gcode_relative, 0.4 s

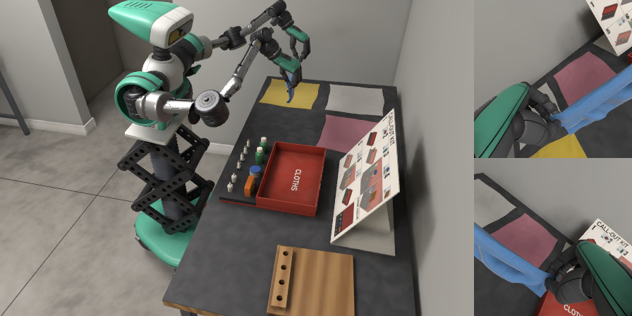R 543 56 276, 1 8 -100, 100 7 1, 0, tips 17 44 122, 21 58 126, 4 55 124, -12 51 121, -27 53 109. L 544 284 276, 1 -8 -100, -99 10 -2, 0, tips 16 -44 123, 22 -59 126, 4 -56 124, -13 -52 122, -28 -54 109. Base. Camera 722 -1255 975, -23 74 -63, 96 26 -5

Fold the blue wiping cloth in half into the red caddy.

T1 G91 G1 X3.7 Y0.3 Z-1.6
T2 G91 G1 X3.7 Y0.4 Z-1.7
M100 (base) 0.6 0.1 0.0
